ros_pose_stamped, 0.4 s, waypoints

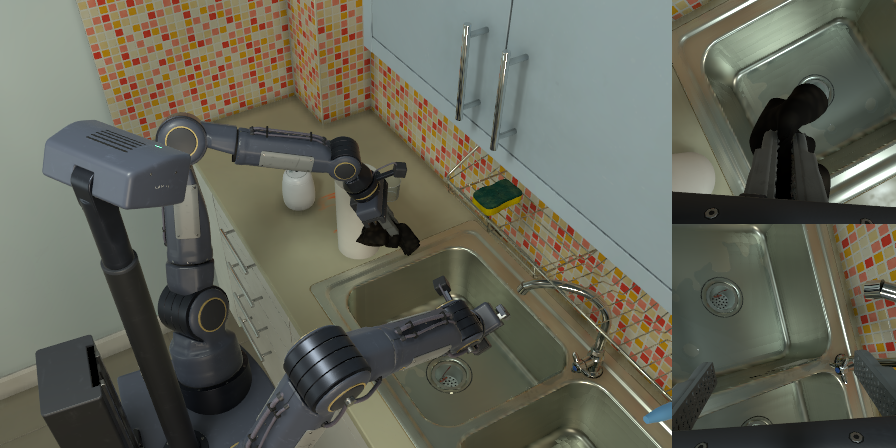R 559 -60 232, 49 40 -77, 86 -6 51, 110. L 515 243 265, 44 -11 -89, -44 -89 -11, 9. Base. Camera 33 -794 1339, 24 69 -68, 93 -36 -4
right_pose: {position: {x: 0.5586, y: -0.0601, z: 0.2316}, orientation: {x: 0.646, y: 0.685, z: 0.334, w: 0.044}}
right_gripper: {position: 0.1100}
left_pose: {position: {x: 0.5145, y: 0.2434, z: 0.2649}, orientation: {x: -0.944, y: 0.232, z: -0.233, w: 0.000}}
left_gripper: {position: 0.0094}
base: {forward: 0.0000, left: 0.0000, turn_left: 0.000}

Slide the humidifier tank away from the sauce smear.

right_pose: {position: {x: 0.4440, y: -0.0127, z: 0.3194}, orientation: {x: 0.745, y: 0.618, z: 0.249, w: 0.013}}
left_pose: {position: {x: 0.4634, y: 0.3827, z: 0.3452}, orientation: {x: -0.928, y: 0.350, z: -0.130, w: -0.013}}
left_gripper: {position: 0.0060}
base: {forward: 0.0000, left: 0.0001, turn_left: 0.000}
